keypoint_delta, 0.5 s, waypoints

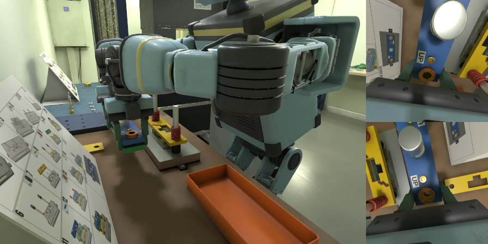R -205 257 674, 16 94 -31, -89 0 -45, 56. L -131 256 528, 1 100 -1, 89 0 45, 56. Base. Camera 1226, 0 35 94, 100 -1 0

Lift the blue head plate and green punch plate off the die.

R501505503491501495509500504 L503505500489501495507501505 B500500500
